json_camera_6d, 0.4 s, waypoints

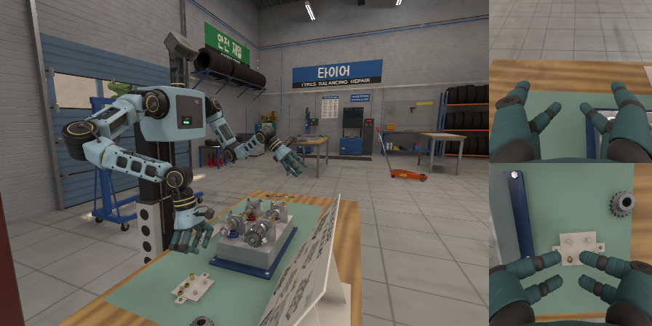R -135 255 695, 21 98 6, -47 16 -87, 20, tips 19 -18 109, 19 18 109, -19 18 109, -19 -18 109. L 240 32 1079, 66 73 -14, -38 18 -91, 112, tips 19 66 131, 19 -66 131, -19 -22 132, -19 23 131. Base. Camera 463, -1 -99 -17
{"right": {"position": [-0.135, 0.255, 0.695], "rotation": [0.858, -0.153, -0.490, -0.468, 0.159, -0.869], "gripper": 0.020, "thumb": [0.019, -0.018, 0.109], "index": [0.019, 0.018, 0.109], "middle": [-0.019, 0.018, 0.109], "ring": [-0.019, -0.018, 0.109]}, "left": {"position": [0.240, 0.032, 1.079], "rotation": [0.641, -0.654, -0.402, -0.384, 0.179, -0.906], "gripper": 0.112, "thumb": [0.019, 0.066, 0.131], "index": [0.019, -0.066, 0.131], "middle": [-0.019, -0.022, 0.132], "ring": [-0.019, 0.023, 0.131]}, "base": [0.000, 0.000, 0.000]}

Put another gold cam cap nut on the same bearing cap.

{"right": {"position": [-0.151, 0.315, 0.680], "rotation": [0.849, -0.279, -0.449, -0.419, 0.162, -0.893], "gripper": 0.021, "thumb": [0.019, -0.018, 0.109], "index": [0.019, 0.018, 0.109], "middle": [-0.019, 0.018, 0.108], "ring": [-0.019, -0.018, 0.108]}, "left": {"position": [0.240, 0.032, 1.079], "rotation": [0.640, -0.655, -0.401, -0.384, 0.180, -0.906], "gripper": 0.112, "thumb": [0.019, 0.066, 0.130], "index": [0.019, -0.066, 0.131], "middle": [-0.019, -0.022, 0.132], "ring": [-0.019, 0.023, 0.131]}, "base": [0.000, 0.000, 0.000]}
